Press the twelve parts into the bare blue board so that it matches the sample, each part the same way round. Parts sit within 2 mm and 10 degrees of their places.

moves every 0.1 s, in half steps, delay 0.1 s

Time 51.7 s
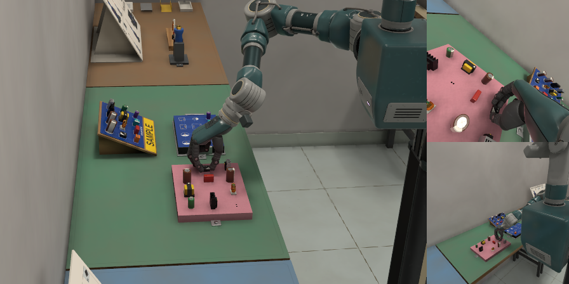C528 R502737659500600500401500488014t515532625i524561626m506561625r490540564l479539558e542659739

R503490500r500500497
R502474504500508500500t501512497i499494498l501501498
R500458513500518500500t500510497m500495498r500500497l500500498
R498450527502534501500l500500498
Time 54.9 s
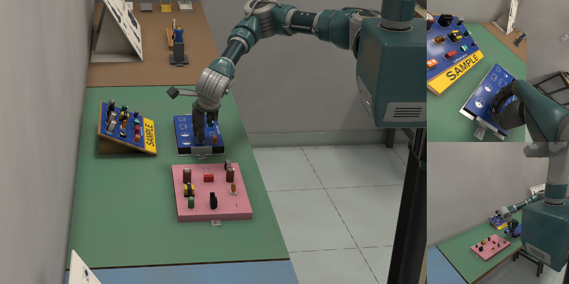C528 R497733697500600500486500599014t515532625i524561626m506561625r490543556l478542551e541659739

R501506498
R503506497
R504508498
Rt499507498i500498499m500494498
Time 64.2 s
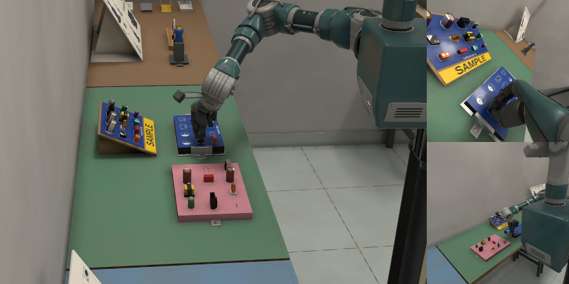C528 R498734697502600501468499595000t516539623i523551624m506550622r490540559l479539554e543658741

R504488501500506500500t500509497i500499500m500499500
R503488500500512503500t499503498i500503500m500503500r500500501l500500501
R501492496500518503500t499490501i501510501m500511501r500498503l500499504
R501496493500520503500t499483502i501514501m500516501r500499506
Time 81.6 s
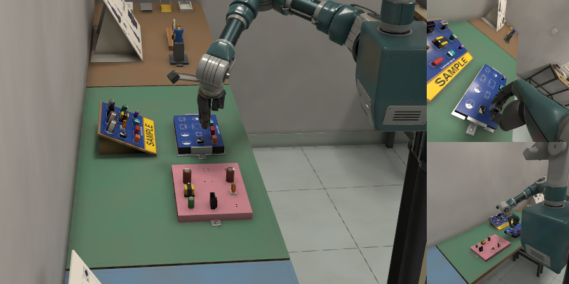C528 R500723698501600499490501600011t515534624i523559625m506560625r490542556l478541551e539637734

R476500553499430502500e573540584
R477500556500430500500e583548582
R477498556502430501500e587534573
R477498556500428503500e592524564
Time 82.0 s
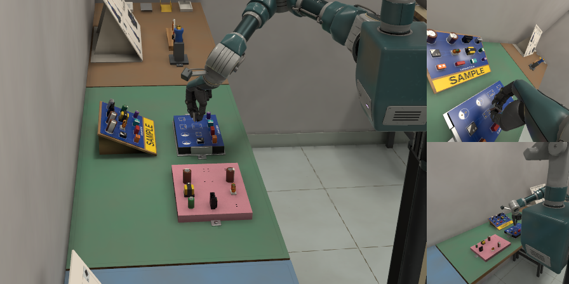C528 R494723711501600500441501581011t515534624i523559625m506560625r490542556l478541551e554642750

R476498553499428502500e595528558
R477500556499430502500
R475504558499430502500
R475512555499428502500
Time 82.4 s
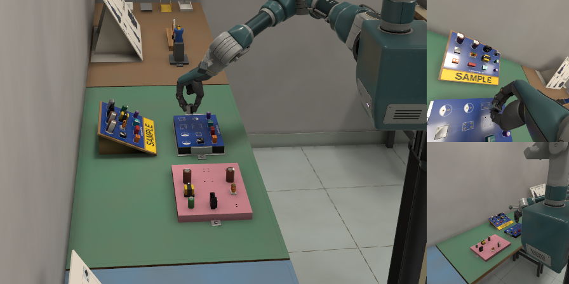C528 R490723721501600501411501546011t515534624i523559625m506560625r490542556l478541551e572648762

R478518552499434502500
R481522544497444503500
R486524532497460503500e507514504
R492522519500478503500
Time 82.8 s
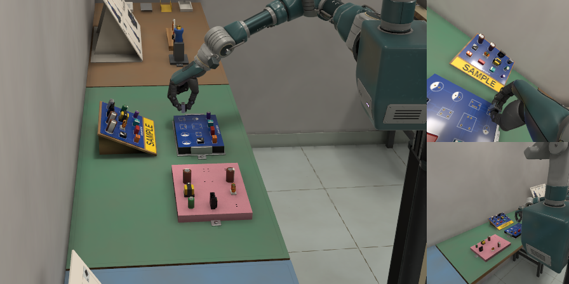C528 R484727734501600500400501495011t515534624i523559625m506560625r490542556l478541551e580650765

R498516509500490503500
R502510501
R504506498500500500500
R503502497
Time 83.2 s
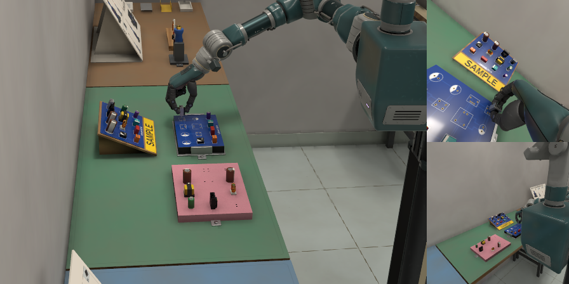C528 R483731736500600500401500488011t515534624i523559625m506560625r490542556l478541551e580652765

hold
hold
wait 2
R500500497500506500500
R500502497500510500500
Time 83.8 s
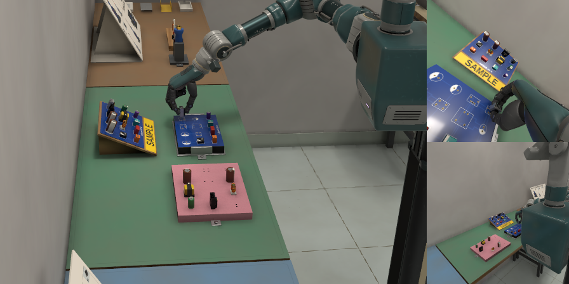C528 R483731736500600500401500488011t515534624i523559625m506560625r490542556l478541551e580652765

R501506496500508500500
R503506497500506500500
R503508497
R503508497
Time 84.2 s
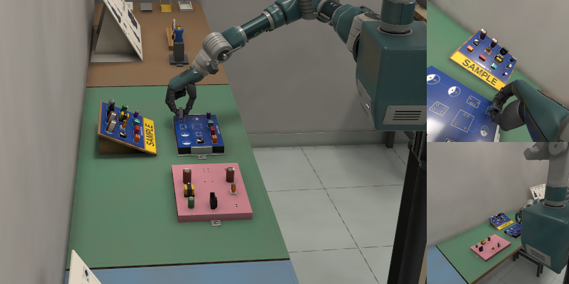C528 R483732736500600500400500494011t515534624i523559625m506560625r490542556l478541551e579652764

R503510500
R503514500
R503516500
R503516500
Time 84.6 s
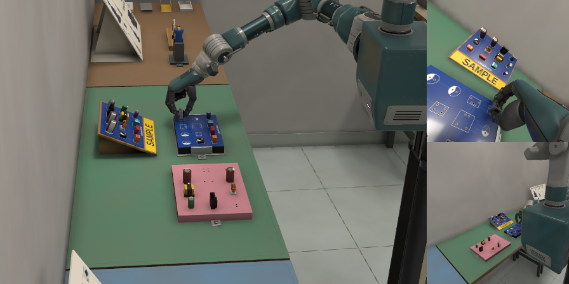C528 R483733735500600500400500495010t514534624i523559625m506560625r490542556l478541551e579652764

hold
hold
hold
hold
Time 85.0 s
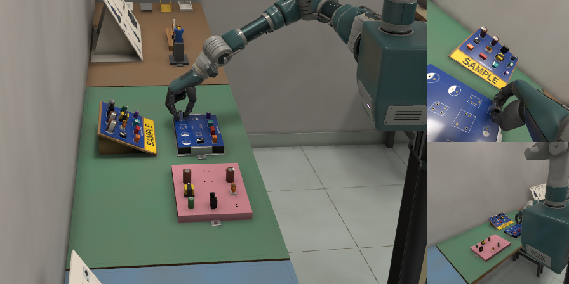C528 R483734735500600500400500495010t514534624i523559625m506560625r490542556l478541551e578652764

Rt502514495i499492497m499493497
R503504500t501505499i500497499m500498499
Rt500499500i500501500m500501500
R504500498t500499500i500502500m500502500
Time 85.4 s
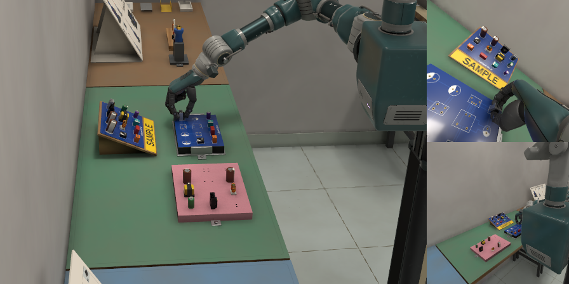C528 R483734735500600500400500495011t514533624i523558625m506560625r490542556l478541551e578652764

R504498498t500499500i500502500m500502500
R504496498t500498500i500503500m500502500
R504492498m500502500
R503488497m500502500
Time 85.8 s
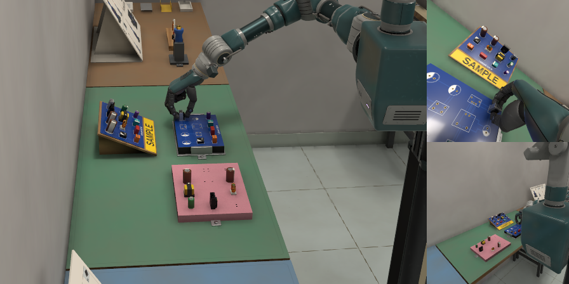C528 R483734736500600500400500495016t514531624i524561625m506562625r490542556l478541551e578652764

R504476493i500502500r500499502l500499501
R507466482m500501500r500500504l500499503
R515462460t501499500i500502500r500499503
R524468437t501500500r500499508l501499507
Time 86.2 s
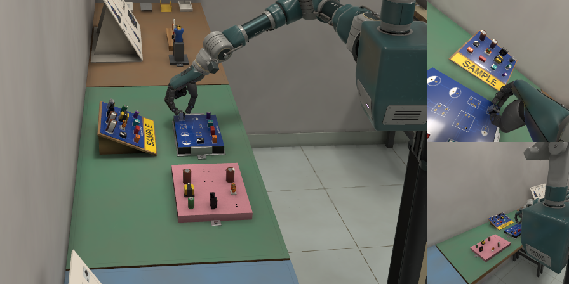C528 R483730734500600500400500495019t514530624i524564625m506564625r490542558l478541552e580652765

R532480412500498500500i500500501r500499504l501499504
R539490394i500499500
R541496386500498500500i500499500r500500502l500500502e468494489
R542500384500498500500e458494485
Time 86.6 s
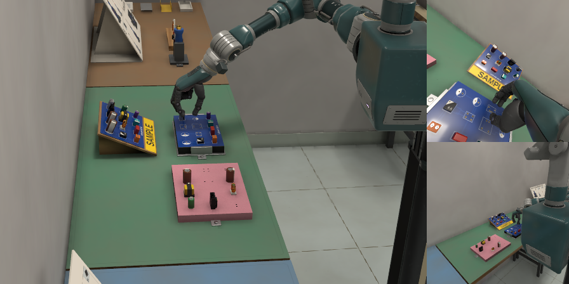C528 R490725717500600500400500494020t515529624i524564626m506564625r490541564l479539558e579652764

R542500384500496500500e447496476
R542500384e438496471
R541498386e430496465
R541500386500498500500e420498452
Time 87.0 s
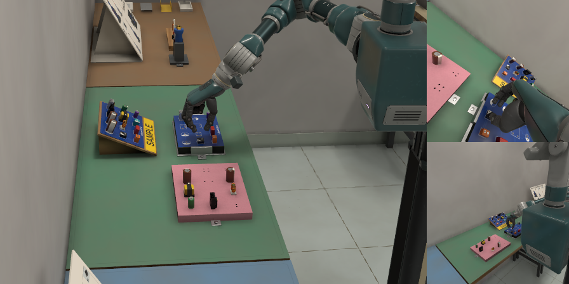C528 R498725692500600500400500492020t515529624i524564625m506564625r490541566l478539559e567650760

R542500387e418504445
R544500385501498498500e413506432
R542500384501496498500e412508421
R541500386e415512405
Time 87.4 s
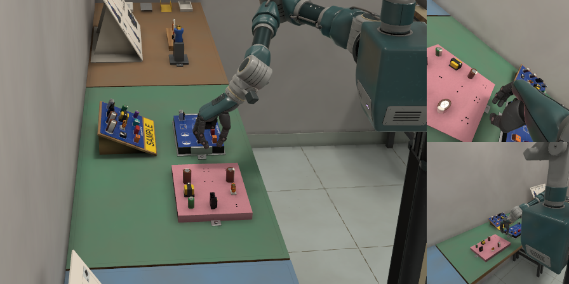C528 R506725670500600500400500491020t515529624i524564625m506564625r490541566l478539559e549651747

R540502387500498500500e422516400
R540504390e431520395
R534510406500498500500e447522404
R528514427e463518422
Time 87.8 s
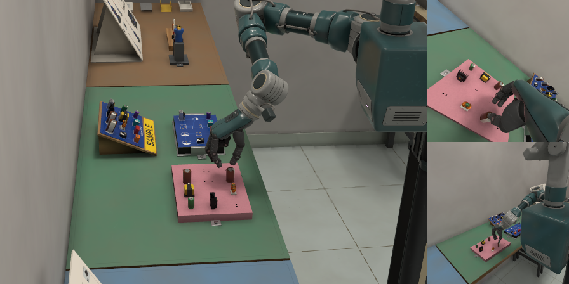C528 R516726643500600500401500489020t515529624i524564625m506564625r490541566l478539559e532654725

R519514453e479514454
R509512476
R505510491
R503508497
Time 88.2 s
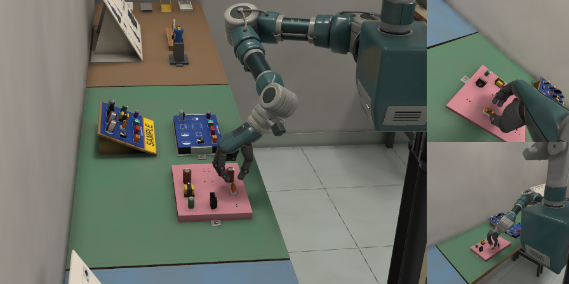C528 R520729631500600501401500489020t515529624i524564625m506564625r490541566l479539559e526657712

hold
hold
R501498498
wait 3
R501502498499498502500
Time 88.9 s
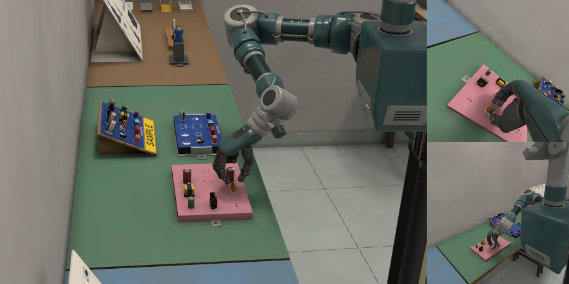C528 R520730631500600500401500488020t515529624i524564625m506564625r490541566l479539559e526658712

R503506497
R503512497
R500514497
R501516498
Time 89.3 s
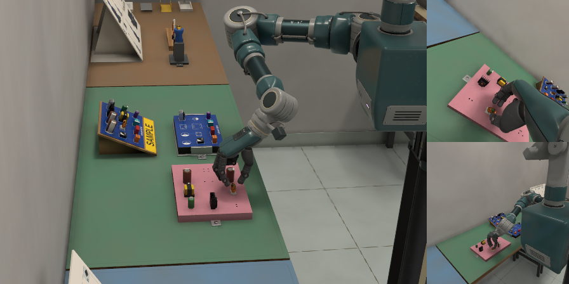C528 R520732631500600500401500488020t515529624i524564625m506564625r490541566l479539559e526659712

R504514498t500502500i500498500m500498500
R504508498t500504500i500495500m500496500
R501504498
Rt500503500i500495500m500496500
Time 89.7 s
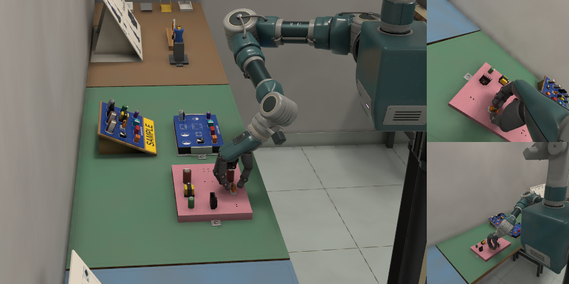C528 R520734631500600500401500488014t515532624i524561625m506562625r490541566l479539559e526661712

Rt500503500i500495500m500496500
Rt500503500i500495500m500496500
Rt500503500i500495500m500496500
Rt500499500i500500499m500498500
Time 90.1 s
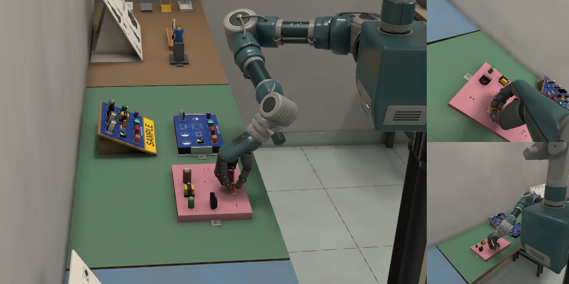C528 R520734631500600500401500488008t515534624i524556626m506558625r490541566l479539559e526661712

Rt501508498i499496498m500498499r500500499l500500499
Rt502516495i498493497m499495497r500500497l500500497
R503494497t502522491i498489496m499492495l501500497
R503488497t502520492r500500497
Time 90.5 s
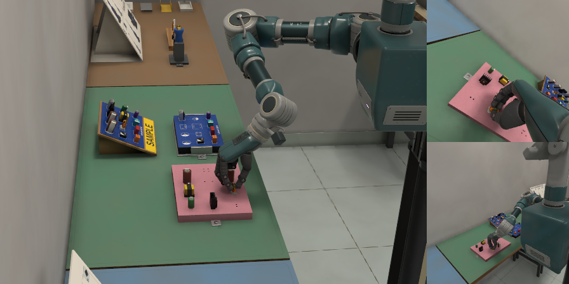C528 R520734631500600500401500488005t515536624i524556625m506557625r490541564l478539558e526661712

R501476498i497488496m500491496r500500497l501501498
R502464501l501501498
R499456507r500500497l500500498
R496454517r500500497l500500498
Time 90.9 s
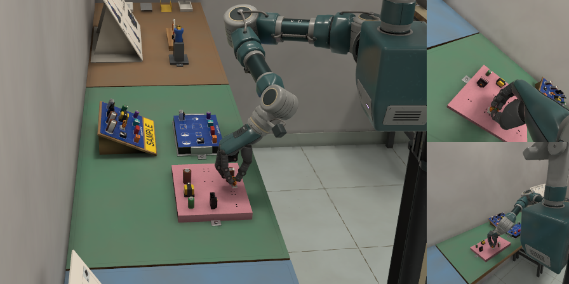C528 R520728631500600500401500488005t515536624i523555626m506557625r490541561l479540555e526658712

R491464542
R483474567r500501497l500501498
R477486590
R471496603
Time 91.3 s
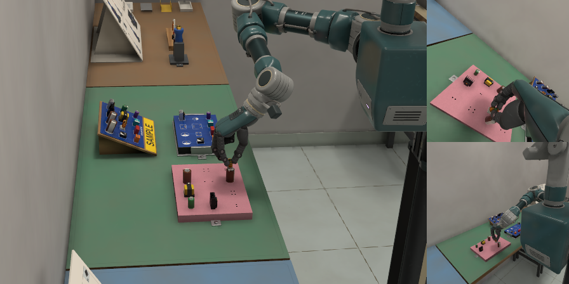C528 R516721643500600500401500488005t515536624i523555626m507556625r491541558l479541552e531652723

R470500608r499501499l500501499
R470498608
R470498611
R470498611500502500500
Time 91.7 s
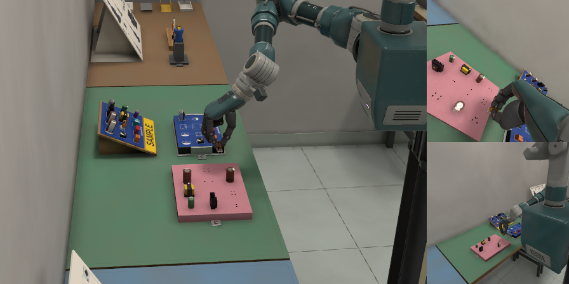C528 R510721664500600500401500487005t515536624i523555626m507556625r490542556l478542551e549650746

R470500611
R469502609
R468508606
R471516603
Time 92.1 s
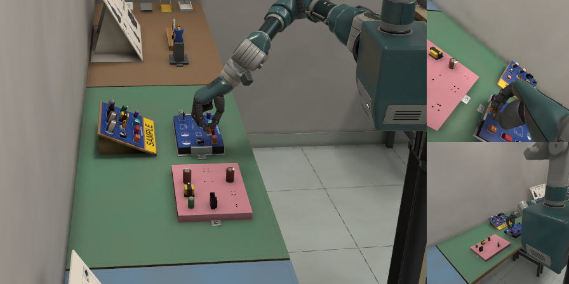C528 R503721689500600500401500488005t515536624i523555626m507556625r490542556l478542551e569651761

R475522589
R482526568
R489524541
R496518517
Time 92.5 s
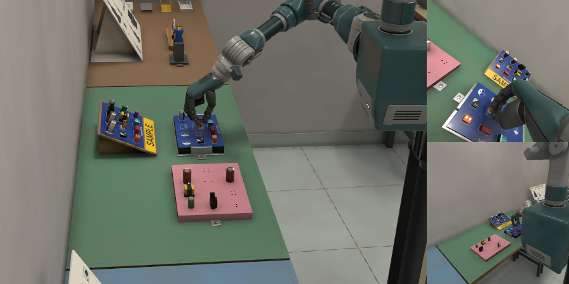C528 R497727710500600500401500488005t515536624i523555626m507556625r490542556l478542551e581653765

R500512503
R501506498
R501502498
hold
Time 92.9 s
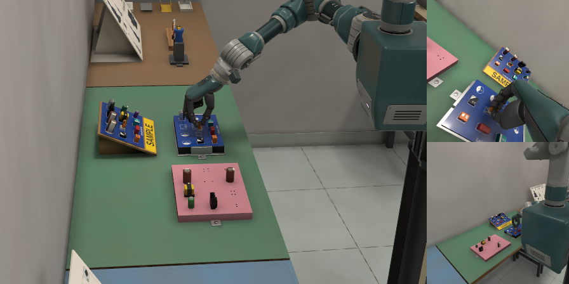C528 R496729711500600500401500488005t515536624i523555626m507556625r490542556l478542551e581653765

hold
hold
R503500497
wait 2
R501498498
hold
R500500497500506500500
R500502497500512500500
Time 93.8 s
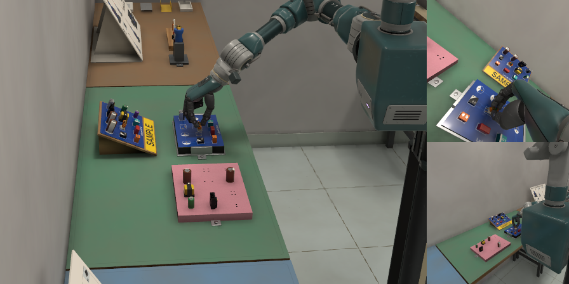C528 R496729711500600500401500488005t515536624i523555626m507556625r490542556l478542551e581653765

R500504497500510500500
R501506498500506500500
R501508498
R501508498
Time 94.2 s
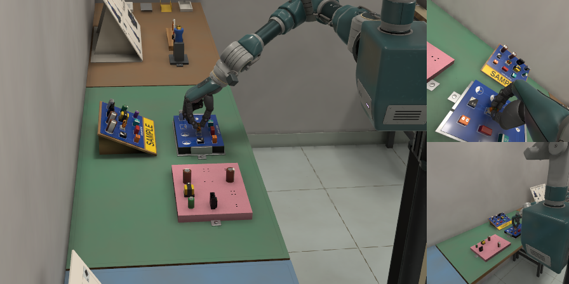C528 R496730711500600500400500495005t515536624i523555626m507556625r490542556l478542551e579654765

R504510498
R504512498
R504514498
R503516500501500498500
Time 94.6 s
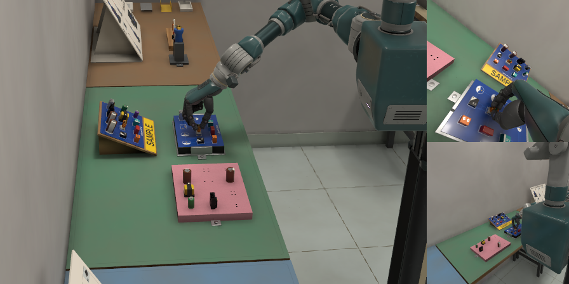C528 R496732711499600500400499495004t515536624i523555626m507557625r490542556l478542551e579654764

Re494494500
hold
hold
hold
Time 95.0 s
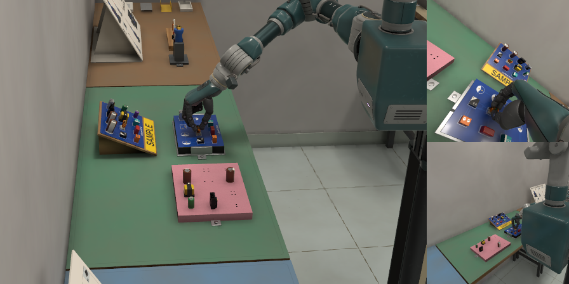C528 R495732711499600500400499495004t515536624i523555626m507556625r490542556l478542551e578653764

hold
R506514500
R506514500
hold
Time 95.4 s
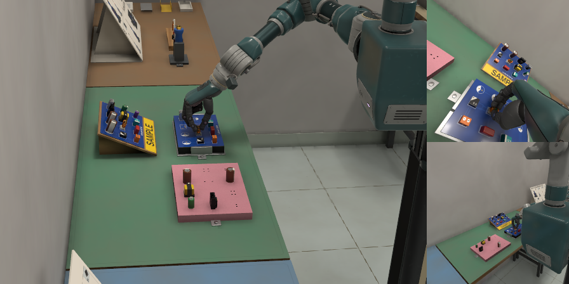C528 R496733711500600500400500495004t515536624i523555626m507556625r490542556l478542551e577653764

hold
Rt501510497i499494498m499495498
R506508500t500501500i500499500m500499500
R506504500t500499500i500501500m500501500
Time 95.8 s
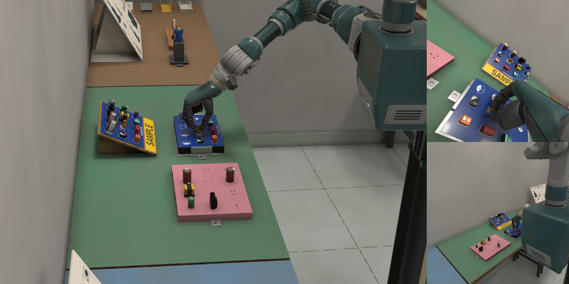C528 R496733711499600500400499495005t515536624i523555626m506556625r490542556l478542551e577653764

R503502500t500499500i500502500m500502500
R503500500t500499500i500503500m500503500
R504496498t500498500i500503500m500503500
R504490495t500497499i500503500
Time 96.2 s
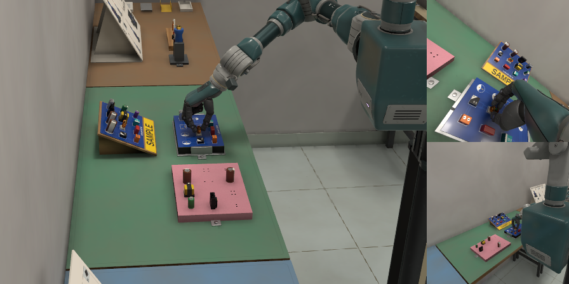C528 R496733711500600500400500495010t514533624i523558626m506559625r490542556l478542551e578653764

R502486491t500498500i500504500m500502500r500499502l500499501
R501476477t501500500r500500504l501498503
R500468456t501498501i500505500m500504501r500499503l501497504
R499468423500498500500t501496501i500506500m500506501r500499506l501499505
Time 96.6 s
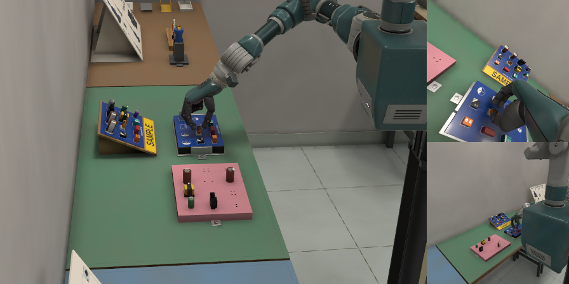C528 R496730709500600500400500495015t514531624i523561626m506561625r490541558l478541553e577653764

R498476397
R499488379500496500500t500497500m500503500r500500504l500500503
R499496374r500500502
R500500372500498500500r500500502l500500502e400486427
